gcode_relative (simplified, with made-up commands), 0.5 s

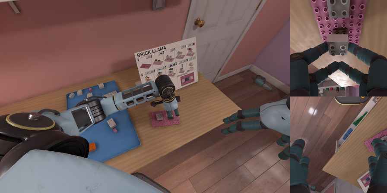R 361 -161 320, 0 0 -100, 0 100 0, 112, tips 19 -66 131, 19 66 131, -19 66 131, -19 -66 131. L 492 68 72, 17 -28 -95, 85 52 0, 25, tips 19 19 130, 19 -22 130, -19 -5 125, -19 5 125. Base. Camera 120 35 642, 54 30 -79, 48 -88 0

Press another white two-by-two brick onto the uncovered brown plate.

T1 G91 G1 X-0.3 Y-0.1 Z0.1
T2 G91 G1 X1.5 Y-1.1 Z-4.6 A-0.3 B-0.2 C0.7 S9.8
